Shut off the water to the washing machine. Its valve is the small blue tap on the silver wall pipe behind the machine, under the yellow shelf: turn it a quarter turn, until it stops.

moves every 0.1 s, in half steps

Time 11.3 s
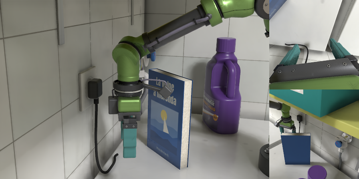C515 R496588433500600500508500400094e567499425

hold
R504496501501498504500
R512490500504496513500
R520480501506494523500
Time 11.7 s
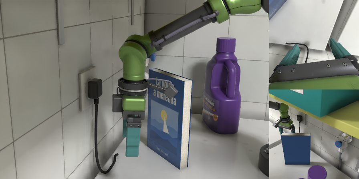C515 R498586433493600502510502401094e570497425

R526468502505490529500
R530460505501488533500
R529456509499488532500
R526452514497486532500
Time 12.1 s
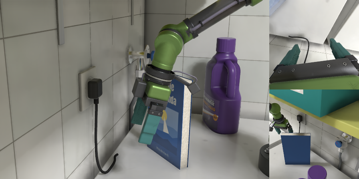C515 R504577435469595501517507402094e588487433

R524448516493484531500e576466609
R521446522491486531500
R518444527491488533500
R517444533491490533500
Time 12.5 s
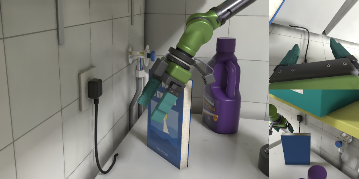C515 R508566440447585491526506404094e604482458

R517440543493492533500
R515438555495496534500
R514436567497500534500
R512438577501506535500
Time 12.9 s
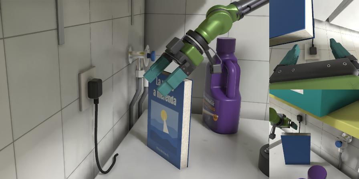C515 R511554450430570486527508404094e622487476

R513442585501512533500
R513450593501516529500
R517460598502518525500
R520468601500520522500
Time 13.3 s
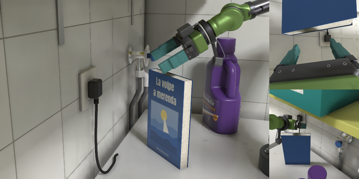C515 R515542473414551497512515402094e638493478

R522474601500524522500
R526480603500526522500
R530486604501528520500
R534490603501528520500
